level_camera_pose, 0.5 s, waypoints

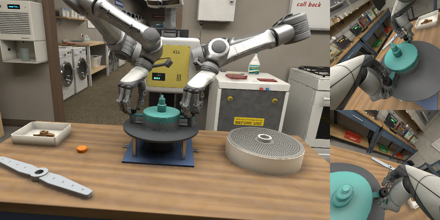R -104 271 839, -1 100 1, -66 1 -75, 38, tips 14 23 134, 26 78 135, 7 78 135, -11 43 71. L 107 272 826, 1 100 2, 67 -2 75, 38, tips 14 -23 134, 26 -78 136, 7 -78 135, -11 -44 71. Base. Camera 1245, 1 31 95, 100 -4 0
R474568460499600501434501425038t500500500i500500500m500500500r500500500 L527568457501600502567498575038t500500500i500500500m500500500r500500500 B500500500

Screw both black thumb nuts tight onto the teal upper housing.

R473568460500600500532500405039t500499501 L526568456500600500467500595038r500500499
